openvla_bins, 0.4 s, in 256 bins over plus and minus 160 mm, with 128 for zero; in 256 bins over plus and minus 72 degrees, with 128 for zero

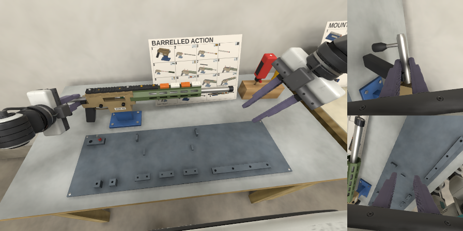R 229 -12 422, -35 49 80, 42 85 -33, 38. L -366 -59 550, -9 -35 93, -6 -93 -36, 18. Base. Head -6 51. Camera 1343, 0 -63 -78

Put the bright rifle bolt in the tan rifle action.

128 128 128 128 128 128 76 128 128 129 128 128 128 81 128 128 128 128 128
